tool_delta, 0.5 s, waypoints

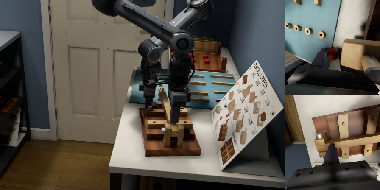R 150 640 1099, 0 100 0, -10 0 99, 0. L 70 733 1410, 3 93 37, -7 37 -93, 48. Base. Camera 759, 2 45 89, 100 -5 0

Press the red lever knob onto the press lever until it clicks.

R500500500 L500499497500500500452 B500500500
